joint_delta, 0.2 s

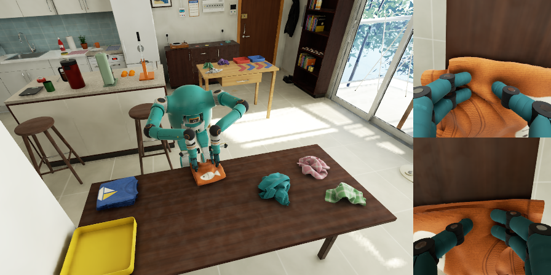R joints 110 43 -60 78 74 -90 -123, 643 -63 27, 21 6 -98, -98 0 -21, 22, tips 0 -21 146, 12 19 146, -12 19 146. L joints 127 48 -90 80 -84 74 65, 632 71 26, 17 -5 -98, 98 10 16, 25, tips 0 21 144, 12 -22 145, -12 -21 145. Torso joints 315. Base. Camera 1633 -153 959, -81 14 -58, 20 98 -5

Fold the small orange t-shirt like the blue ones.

R492510502533501494521503t500500500i500504501m500501500 L502511499529497499519502t500501501i500499501m500499501
